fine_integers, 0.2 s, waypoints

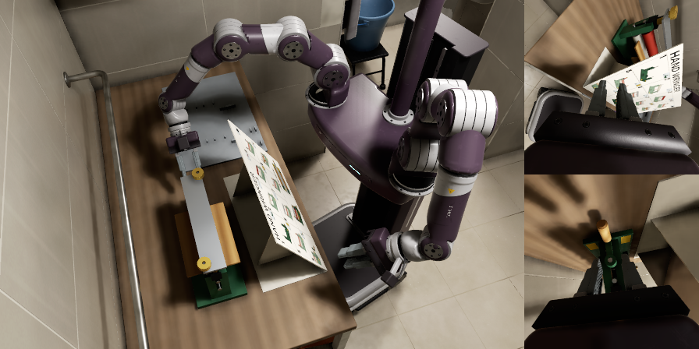R 523 -234 109, 17 70 -69, -96 26 3, 36. L 344 272 199, 53 -53 -66, 12 -72 68, 22. Base. Camera 745 583 1170, -30 -52 -80, -85 53 -3
52293,-23447,10930,-14671,19511,6589,3614,34362,27207,19862,23412,4133,6202,2150,0,0,0

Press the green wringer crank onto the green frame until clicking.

50899,-23167,14226,-14696,19501,6625,3614,34347,27216,19868,23413,4131,6211,2150,-3,-12,-1
